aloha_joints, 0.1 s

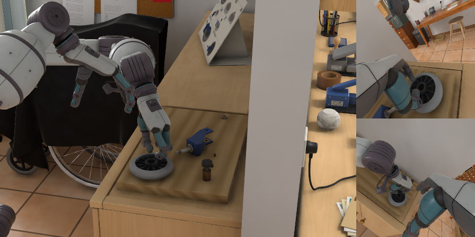R joints 138 62 -66 121 -99 98 -123, 647 -250 260, 0 0 -100, 100 0 0, 119, tips 21 -14 152, 30 130 154, 6 130 155. L joints 122 19 -75 94 70 -66 25, 777 -191 75, 4 -6 -100, -62 78 -8, 14, tips 24 -34 133, 26 -83 135, 9 -54 92. Torso joints 283. Camera 984 -1634 916, -9 89 -45, 100 10 0
[2.125, 0.323, -1.311, 1.639, 1.229, -1.145, 0.432, 0.12, 0.024, -0.034, 0.133, 0.026, -0.083, 0.135, 0.009, -0.054, 0.092, 2.402, 1.077, -1.144, 2.118, -1.731, 1.703, -2.155, 1.00, 0.021, -0.014, 0.152, 0.030, 0.130, 0.154, 0.006, 0.130, 0.155, 0.283]

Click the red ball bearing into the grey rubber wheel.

[2.126, 0.373, -1.285, 1.624, 1.264, -1.155, 0.378, 0.13, 0.024, -0.034, 0.133, 0.026, -0.083, 0.135, 0.009, -0.054, 0.093, 2.402, 1.074, -1.144, 2.117, -1.732, 1.704, -2.155, 1.00, 0.021, -0.014, 0.152, 0.030, 0.130, 0.154, 0.006, 0.130, 0.155, 0.283]
